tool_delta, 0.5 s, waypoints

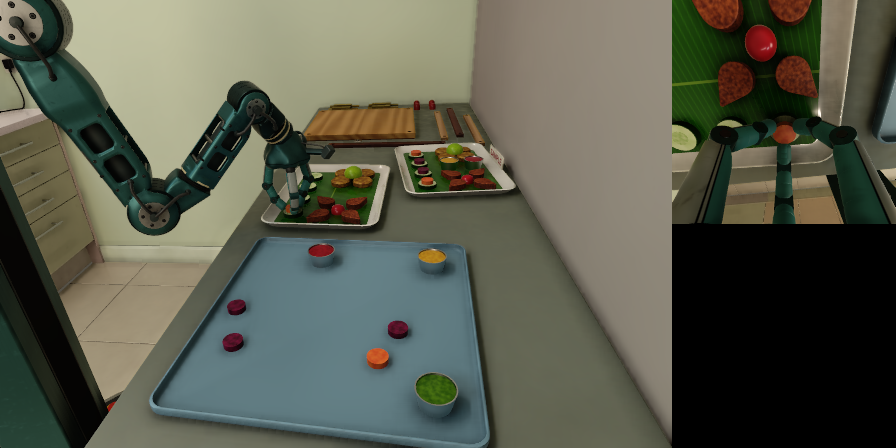R -120 399 880, 0 100 0, -72 0 -70, 25, tips 0 -20 152, 18 10 152, -19 11 152. Base. Camera 427, -3 46 89, 100 6 0

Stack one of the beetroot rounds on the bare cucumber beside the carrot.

R500500500500500500509t500494500i504503500m497502500 B500500500
